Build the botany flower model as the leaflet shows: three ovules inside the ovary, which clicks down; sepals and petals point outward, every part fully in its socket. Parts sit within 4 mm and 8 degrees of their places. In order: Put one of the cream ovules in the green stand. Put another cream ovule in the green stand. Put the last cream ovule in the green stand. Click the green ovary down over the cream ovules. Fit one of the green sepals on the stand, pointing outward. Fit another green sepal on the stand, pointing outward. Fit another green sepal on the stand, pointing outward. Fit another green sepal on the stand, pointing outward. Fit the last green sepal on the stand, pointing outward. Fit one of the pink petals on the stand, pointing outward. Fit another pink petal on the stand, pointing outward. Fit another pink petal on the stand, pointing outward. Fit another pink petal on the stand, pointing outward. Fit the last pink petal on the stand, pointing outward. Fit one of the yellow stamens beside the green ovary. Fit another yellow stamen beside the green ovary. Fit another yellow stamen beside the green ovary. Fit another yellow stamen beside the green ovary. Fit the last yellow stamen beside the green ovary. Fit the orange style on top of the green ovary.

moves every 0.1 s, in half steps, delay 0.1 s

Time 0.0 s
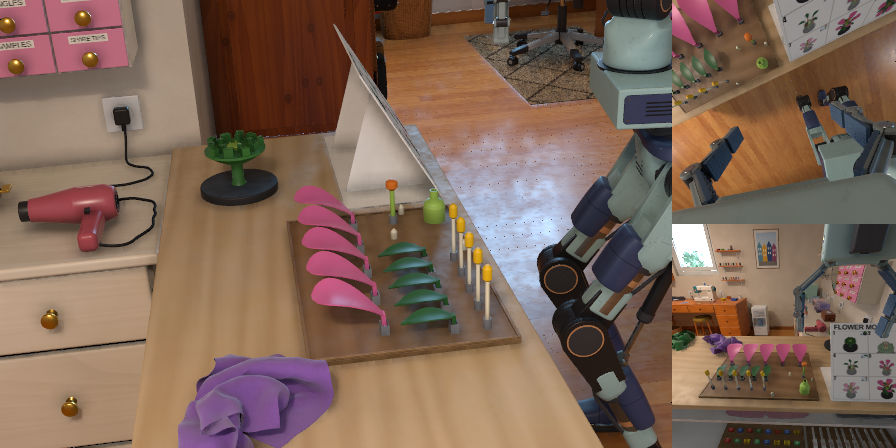C525 R565601654500600500506500600138e635509702

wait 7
Re496500507
hold
hold
hold
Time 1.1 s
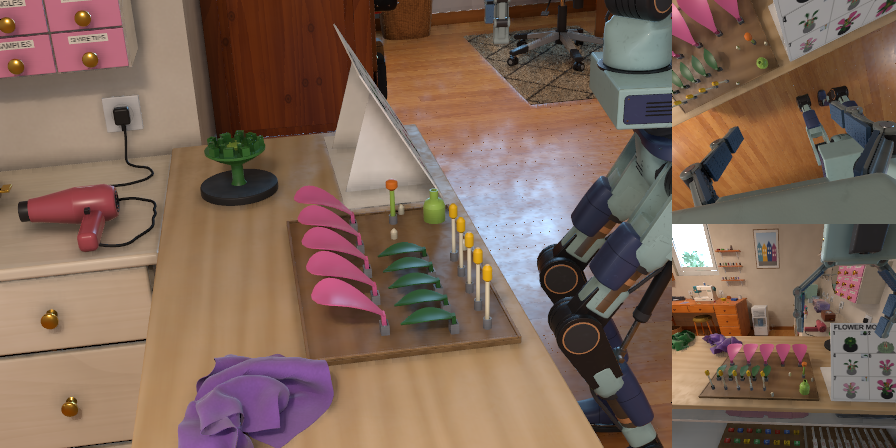C525 R565601654500600500506500600138e635509703

hold
hold
hold
B504502503
B514509510
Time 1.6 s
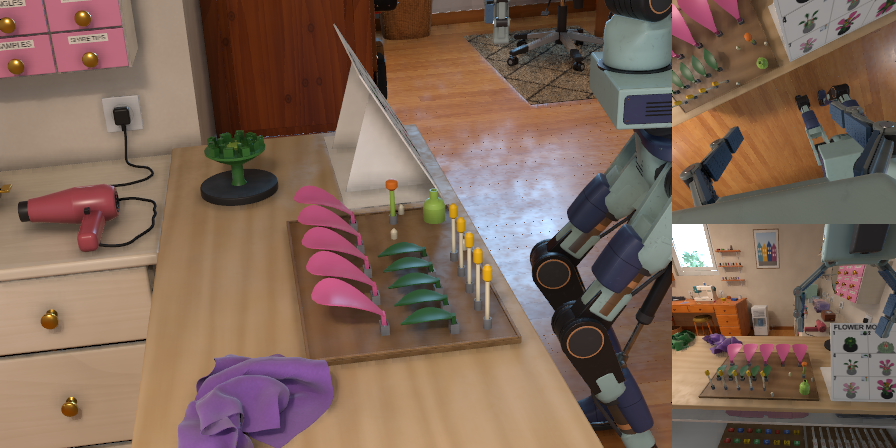C525 R565601654500600500506500600138e634509702

B528517520
B539524527
B545529532
B546530533
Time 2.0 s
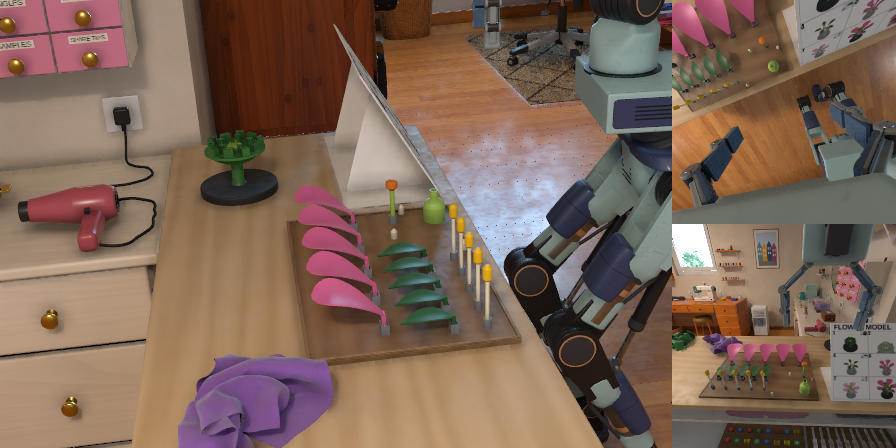C525 R557601643500600500500500600138e625509696

B541526529
B532520523
B519512514
hold
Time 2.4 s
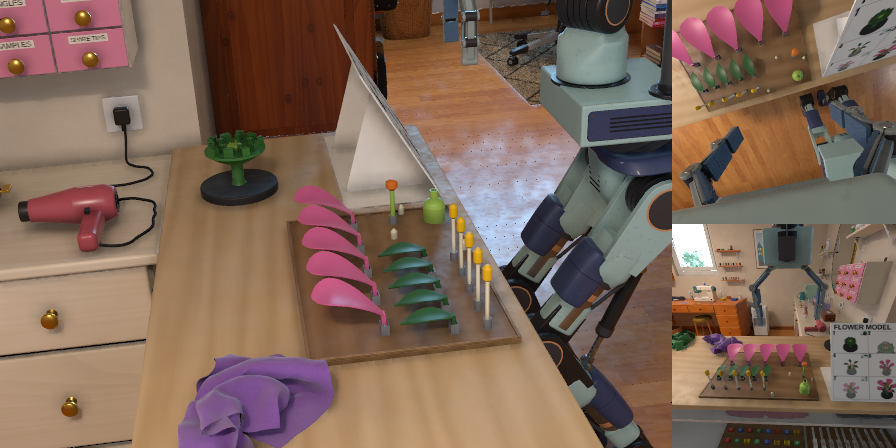C525 R544601623501600501491499600138e606509681

hold
hold
hold
hold
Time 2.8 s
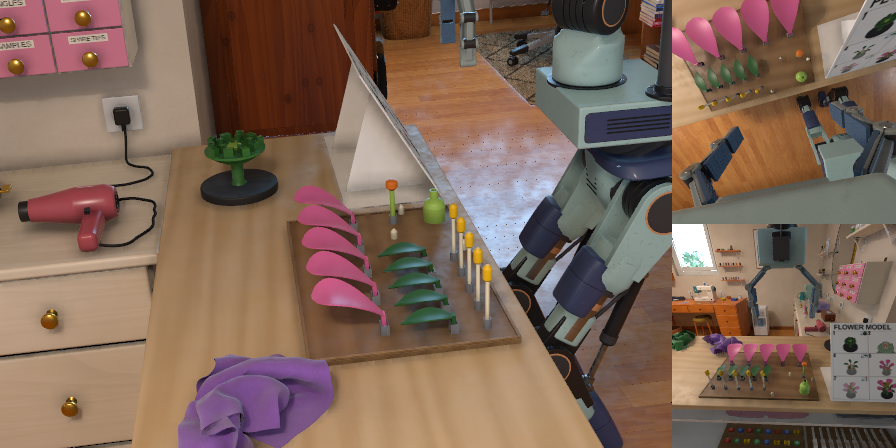C525 R545601623500600500491500600138e606509682

hold
hold
R500502500
Re498492499
Re495482496
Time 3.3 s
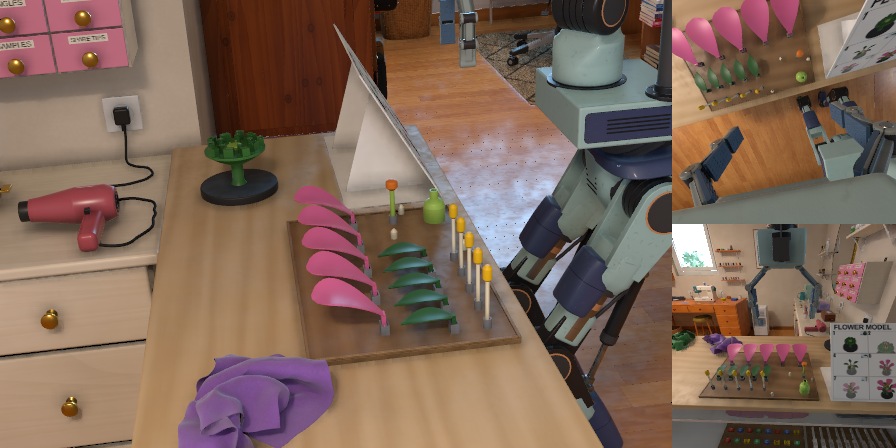C525 R544601623500600500491500600138e606509682

Re493474495
Re493472495
Re492468492
Re491464491
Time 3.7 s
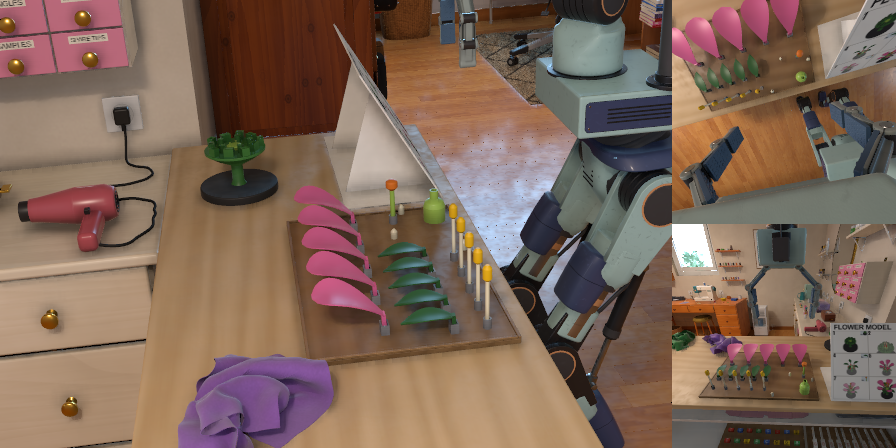C525 R544601623500600500491500600138e605504681

Re489462491
Re489462491
Re489464491
Re489466491
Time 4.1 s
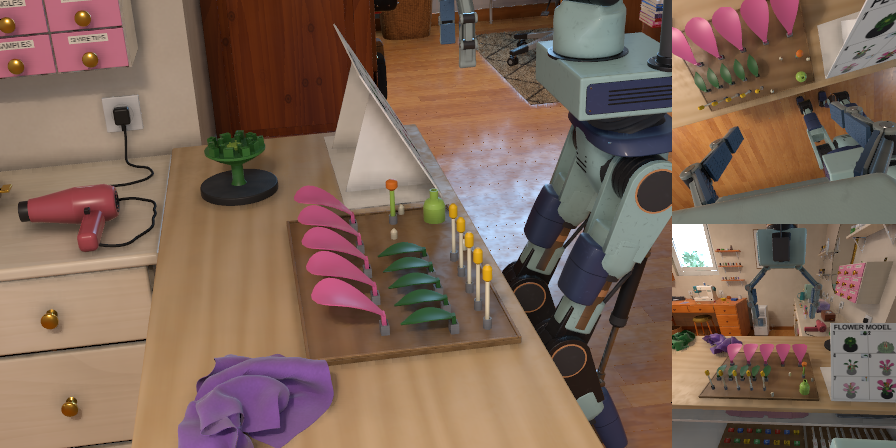C525 R544601623501600501491500600138e602494678

Re489470491
R500498500e491474491
Re493482495
hold
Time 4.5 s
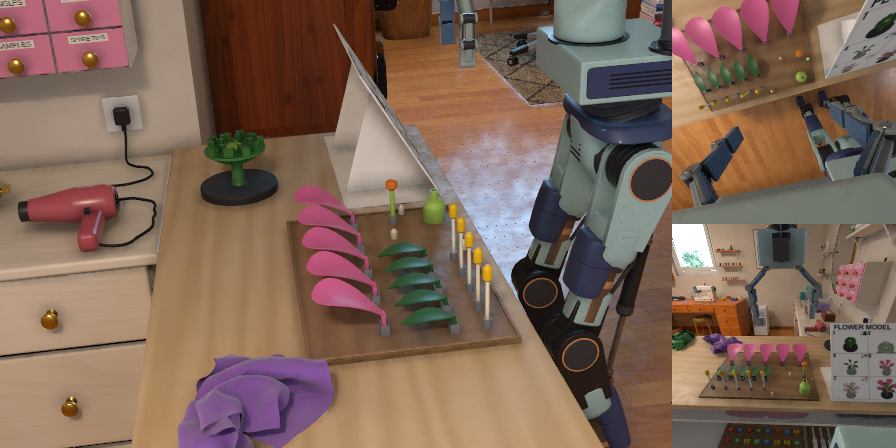C525 R544601623501600501491500600138e600490677

hold
hold
hold
hold
R487506501
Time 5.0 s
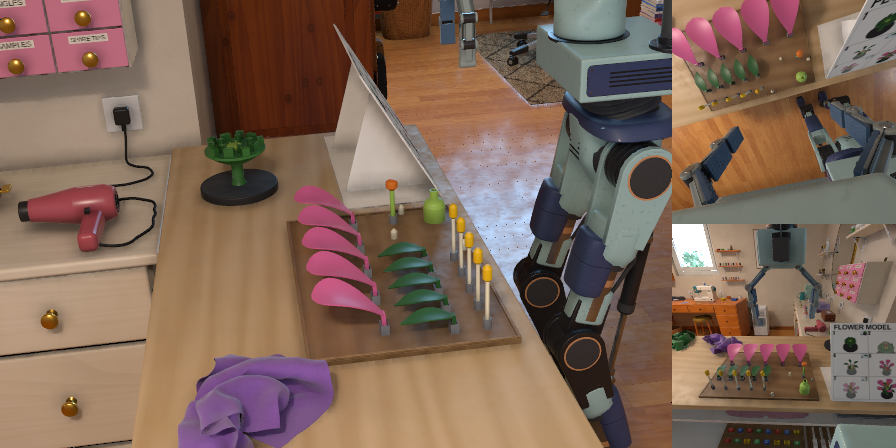C525 R544601623500600500491500600138e600489676

R473518501499500502460
R461546500500502504460
R452576501499502506460
R447596501499502508460
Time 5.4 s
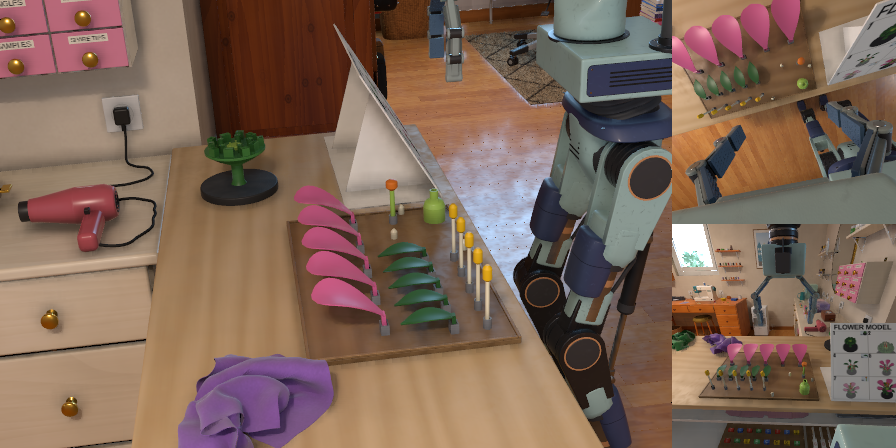C525 R537611623498600500492500600120e593491671

R446604503498502510460
R446606503498502510460
R446608503498502510460
R446610503499502508460
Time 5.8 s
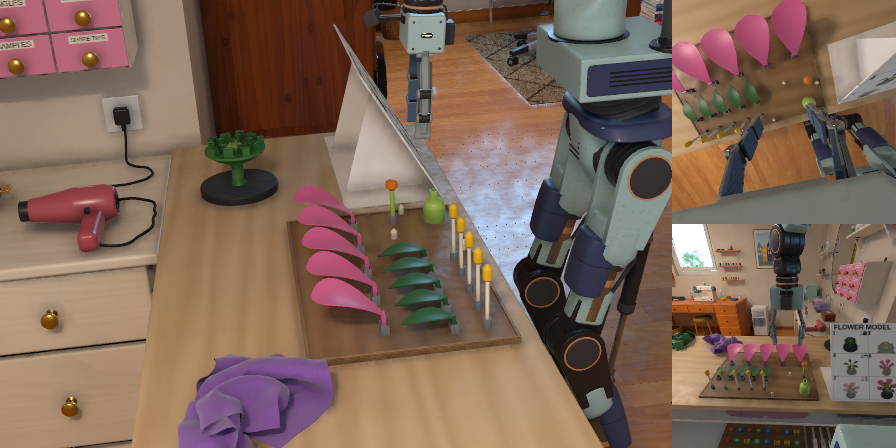C525 R527631623493600500493500600070e582497664

R451606502499502508460
R458598501499502508474
R467590501
R478580501498500504500
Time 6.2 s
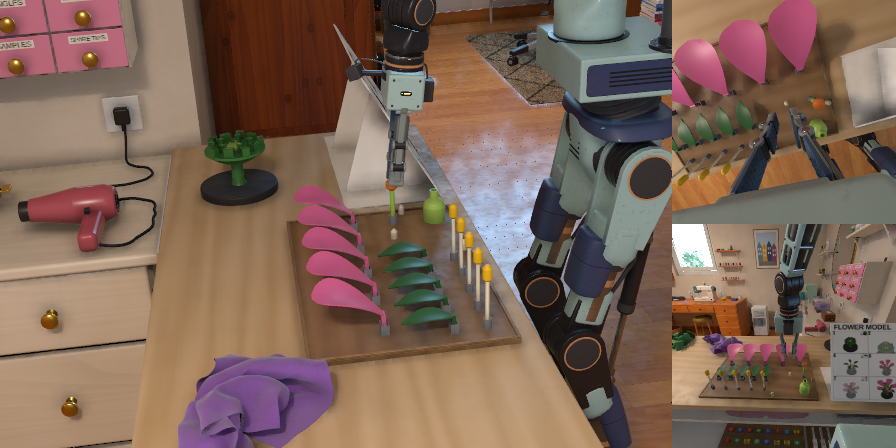C525 R517653624489599500494500600022e567509654

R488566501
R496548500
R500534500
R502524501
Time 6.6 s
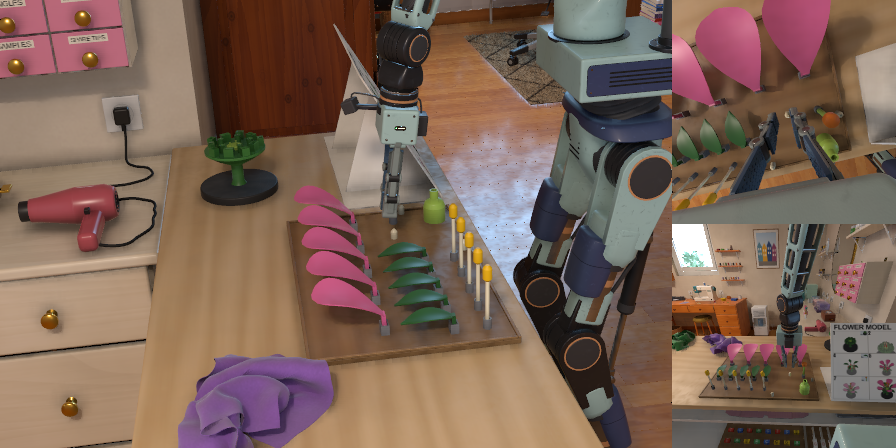C525 R514666624488599499494500600022e559519648

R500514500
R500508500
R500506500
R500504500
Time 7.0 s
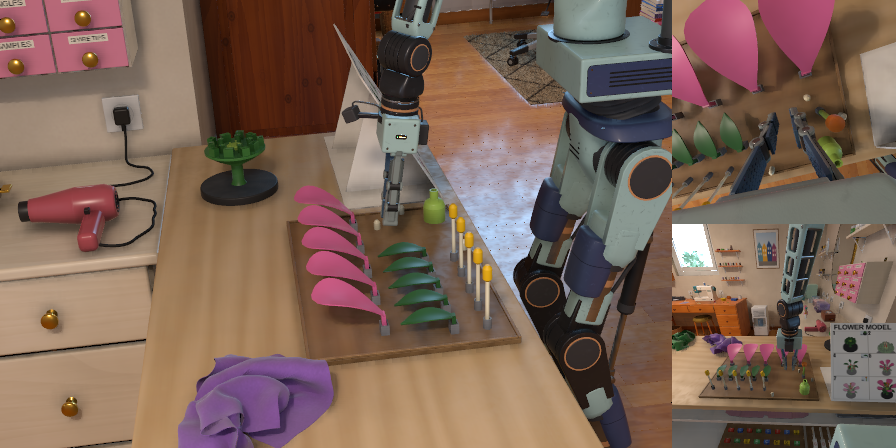C525 R515669624487599499494500600022e558521647

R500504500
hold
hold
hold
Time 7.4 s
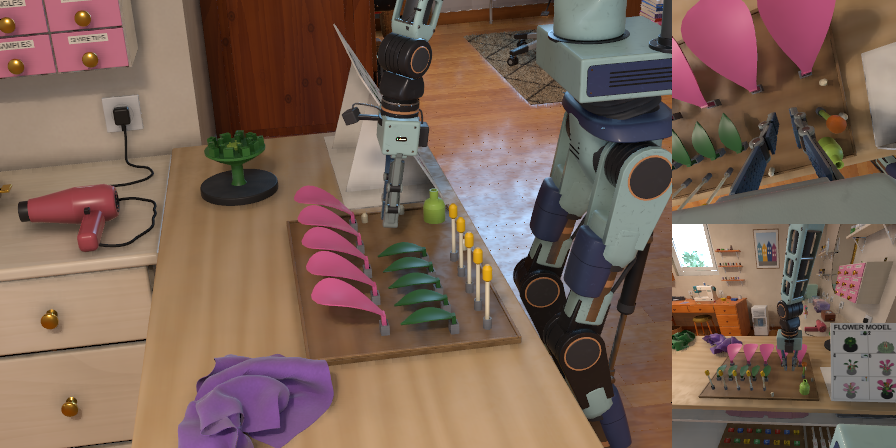C525 R515670624487599499494500600022e557522646

R499476502
R496450505
R489428519500494500500
R478426536502486501500
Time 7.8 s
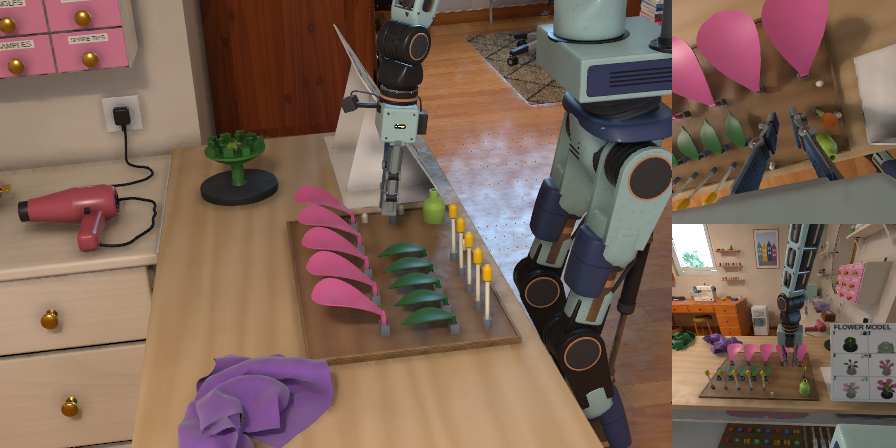C525 R514663625487599499493500600022e559518648

R464460556502478501500
R457510566501472498500
R467548551501480498500
R482560525500490500500
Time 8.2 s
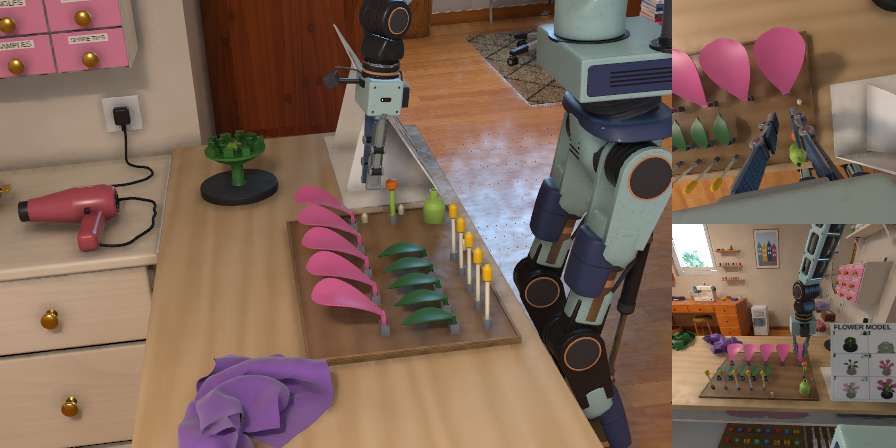C525 R506660638488599497476500597022e555515662

R495552507
R498540504
R499524502
R500514500
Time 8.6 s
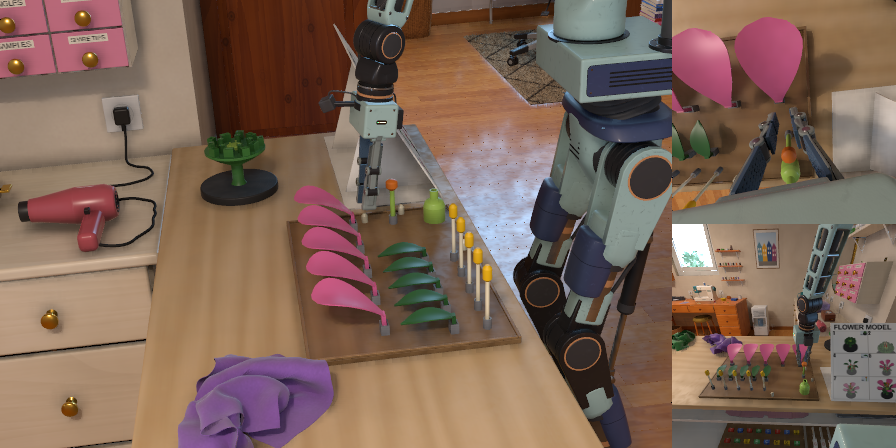C525 R505668639488599497474500597022e550520661

R500508500
R500506500
R500504500
R500504500
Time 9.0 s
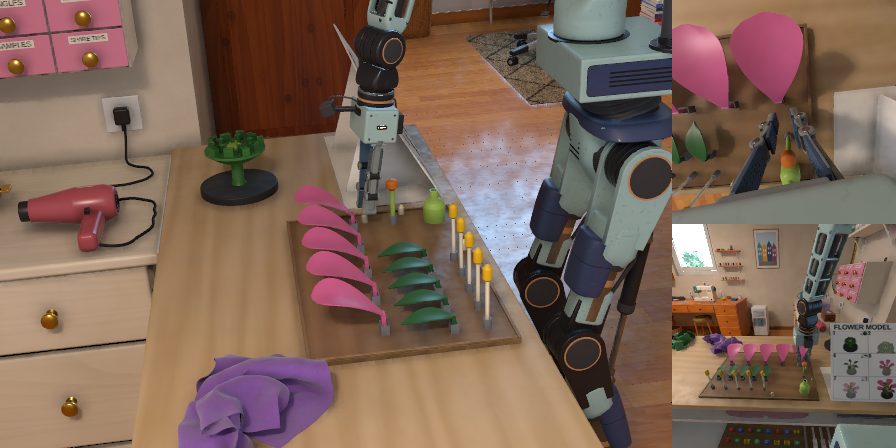C525 R505670639487599497474500597022e549522660

hold
hold
hold
R500476500
R500448500
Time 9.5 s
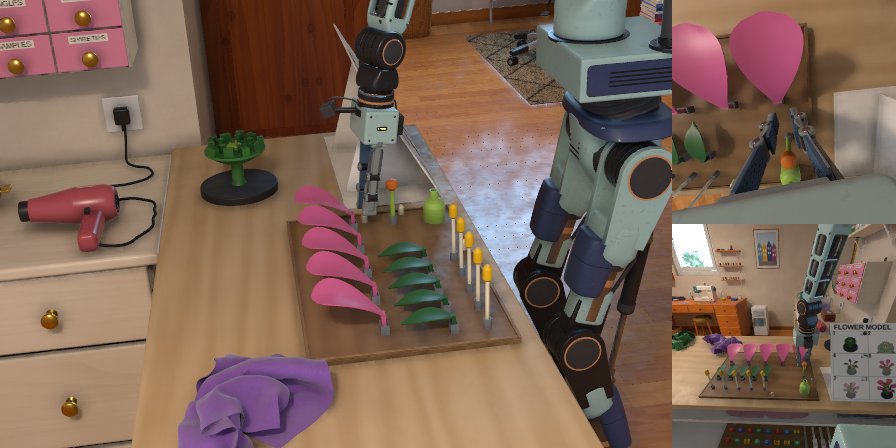C525 R505670639487599497475500597022e549522660

R500418500
R502398501
R500386500
R502390501
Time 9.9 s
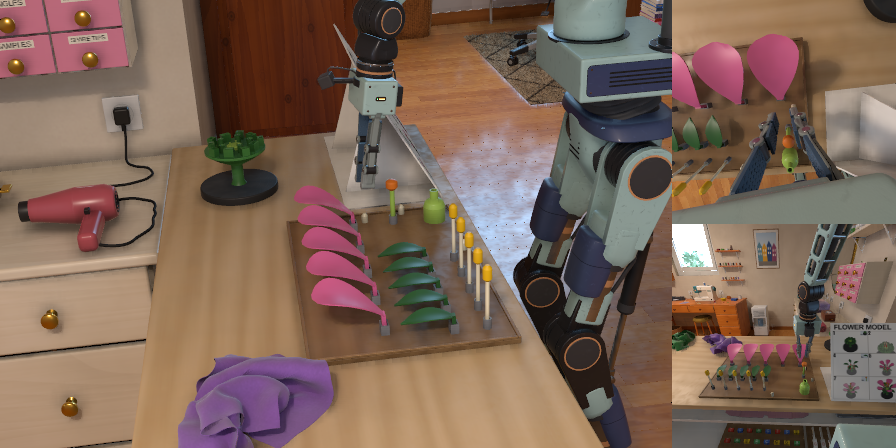C525 R505654639487599497475500597022e557511665

R500406500
R500424500
R500444500
R500462500
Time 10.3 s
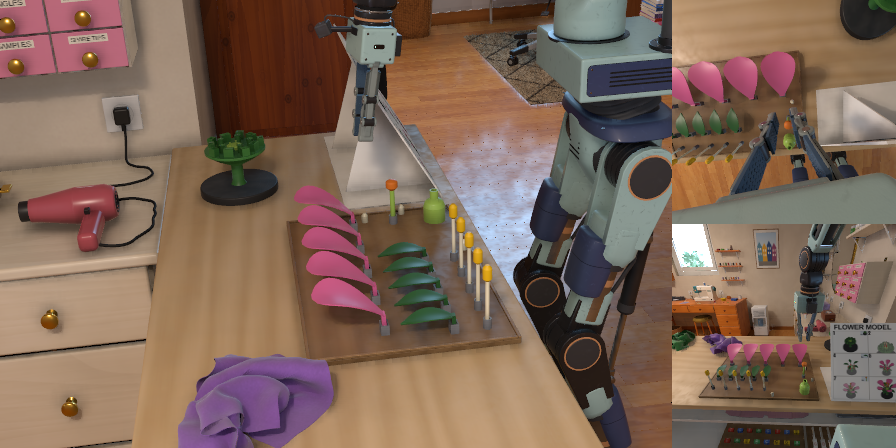C525 R505633639487599497475500597022e569501672

R498480499
hold
hold
hold
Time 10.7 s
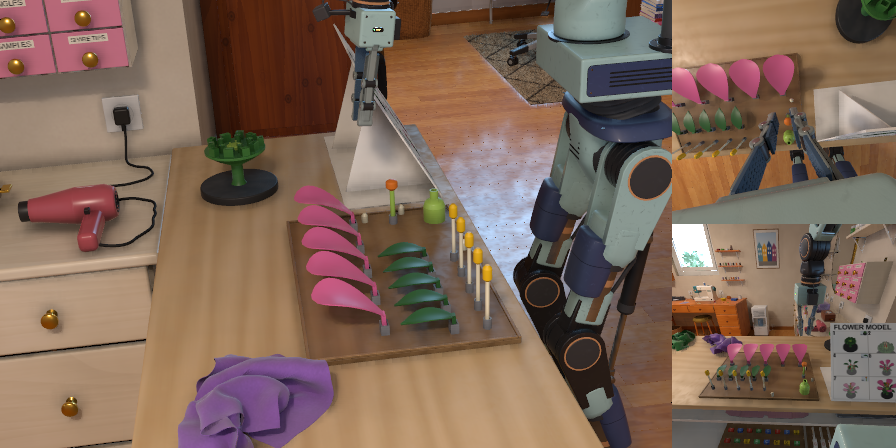C525 R505628639487599497475500597022e571499673

R500522500500504500500
R500548500500508500500
R500580500500514500500
R500600500500520500500
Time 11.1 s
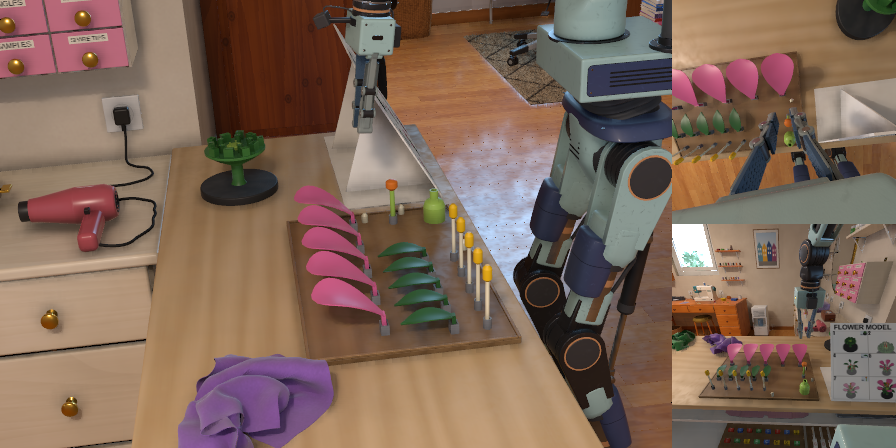C525 R505633639487599497477500597022e569501671

R500608500500522500500
R500604500500522500500
R500588500499518502500
R500572500499514502500
